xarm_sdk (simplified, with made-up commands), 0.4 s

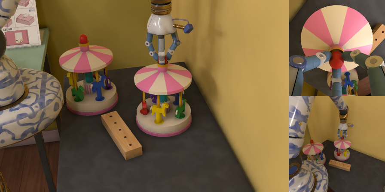R 550 43 240, 0 0 -100, -96 -27 0, 22, tips 0 -20 146, 16 9 145, -16 9 146. Base. Camera 339 -945 759, 13 83 -55, 98 -18 -4
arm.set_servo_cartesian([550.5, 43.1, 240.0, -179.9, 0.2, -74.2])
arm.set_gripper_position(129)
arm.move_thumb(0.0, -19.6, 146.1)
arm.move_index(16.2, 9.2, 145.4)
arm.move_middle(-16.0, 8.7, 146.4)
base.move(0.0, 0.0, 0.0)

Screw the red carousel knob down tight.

arm.set_servo_cartesian([551.0, 43.2, 240.5, -180.0, 0.1, -66.9])
arm.set_gripper_position(174)
arm.move_thumb(0.0, -24.6, 146.2)
arm.move_index(20.8, 12.2, 145.6)
arm.move_middle(-21.1, 11.6, 146.7)
base.move(-0.1, 0.0, 0.0)
